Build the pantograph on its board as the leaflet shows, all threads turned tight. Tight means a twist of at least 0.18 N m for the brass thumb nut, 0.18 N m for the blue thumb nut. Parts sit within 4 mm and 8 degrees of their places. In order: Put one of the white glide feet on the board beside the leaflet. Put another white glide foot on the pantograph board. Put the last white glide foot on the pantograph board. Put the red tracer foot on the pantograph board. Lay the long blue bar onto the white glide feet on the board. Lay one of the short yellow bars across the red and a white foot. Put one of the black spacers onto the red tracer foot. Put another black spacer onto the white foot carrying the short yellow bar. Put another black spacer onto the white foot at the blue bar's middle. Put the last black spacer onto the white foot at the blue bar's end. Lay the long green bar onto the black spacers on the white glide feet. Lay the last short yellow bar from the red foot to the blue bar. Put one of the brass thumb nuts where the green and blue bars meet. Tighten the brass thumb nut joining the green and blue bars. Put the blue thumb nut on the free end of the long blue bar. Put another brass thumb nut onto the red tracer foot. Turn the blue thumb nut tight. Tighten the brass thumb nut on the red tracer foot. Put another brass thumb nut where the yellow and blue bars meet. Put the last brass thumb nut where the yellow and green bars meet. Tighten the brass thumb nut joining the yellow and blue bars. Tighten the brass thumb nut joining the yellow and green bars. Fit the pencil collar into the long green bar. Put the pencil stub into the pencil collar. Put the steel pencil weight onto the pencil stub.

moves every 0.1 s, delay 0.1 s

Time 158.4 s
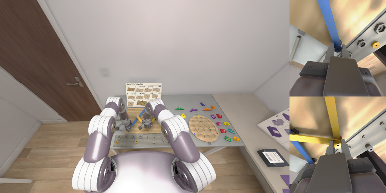C548 R509733351500600499577499436024e520611327 L462736350501600500539500408024e460611332

R499499501501561501500 L499499498501562502500
R499499501501562501500 L499499498501562501500
R500499501501562500500 L499499499500562500500
R500499500501562500500 L499499499500562501500
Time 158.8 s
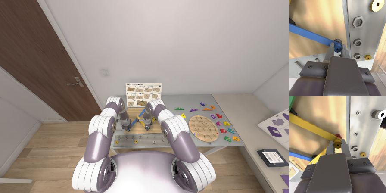C548 R509733351500600499499499400024e520611327 L462736350500600500454500411024e461611332

R500499500501562500500 L499499499500562501500
R500499500501558500500 L499499499500558501500
R500499500501537500500 L499499499500537500500
L500499499500515500500
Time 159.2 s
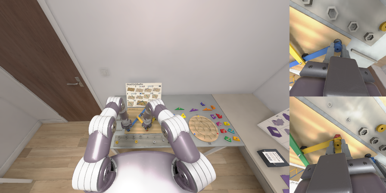C548 R509733351500600500425500434024e520611327 L462736350500600500403500475024e461611332

Re499500506
R500499500500500500500
hold
hold
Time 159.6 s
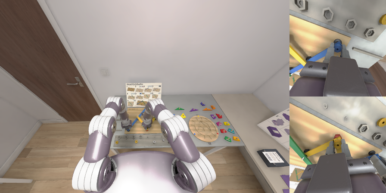C548 R509733351500600499422500438024e520610328 L462736350500600500402500481024e461611332

R500499500501476501511 L500499499500476500511
R500499500501453500500 L500499499500452500500
R500500499501441500500 L500499499500441500500
R500500499500440500500 L500499499500440500500
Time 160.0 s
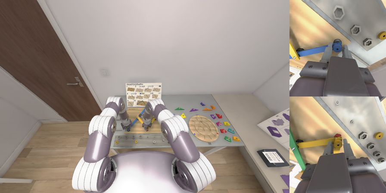C548 R509733352500600500455500411035e520610328 L462736349500600500419500441035e461611332

R501499499500440500500 L500499499500440500500
R501499498500441500500 L500499499500440500500
R501499498500441500500 L501499500500440500500
R501499499500440500500 L501499500500440500500
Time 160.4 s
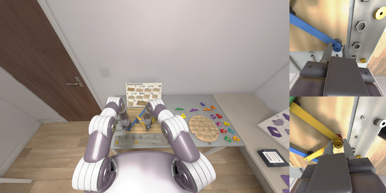C548 R509733352500600500537500407035e520611328 L462736349500600500491500400035e461611332

R500499499501440500500 L500499499500440500500
R500500499501440500500 L500499499500441499500
R500499499500440499500 L500499499500440499500
R501499499500440499500 L500499499500440500500
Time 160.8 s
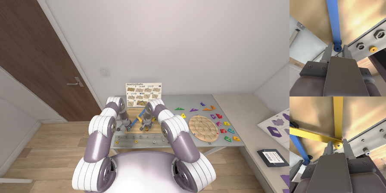C548 R509733352500600500595501468035e520611328 L462736350500600500570500428035e461611332

R501499499500440500500 L501499499500440500500
R501499499500440500500 L501499499500440500500
R500499499501441500500 L501499499500441500500
R500499499501440500500 L500499499500441500500
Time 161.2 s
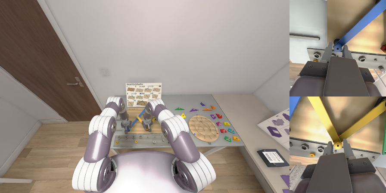C548 R509733352500600500586500551035e520611328 L462736350500600500600500506035e461611332

R500499499500440499500 L500499499500440499500
R501499499500440499500 L500499499501440499500
R501500499501440500500 L500499499500440500500
R501499499501440500500 L501499499500440500500
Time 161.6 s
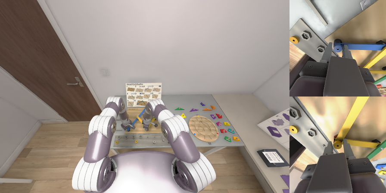C548 R509733352500600500518500598035e520611327 L462736350500600500562500579035e461611332

R500499499500441500500 L501499499500440500500
R500499499500445499500 L501499499500444500500
R500499500501464500500 L500499499500464500500
hold
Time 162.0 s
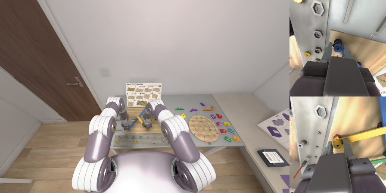C548 R509733351500600500442500581035e520611327 L462736350500600499485501599035e461611332

R500499499500498500500 L500499499501498500500
hold
hold
R501499499500523500465 L501499499500524500465
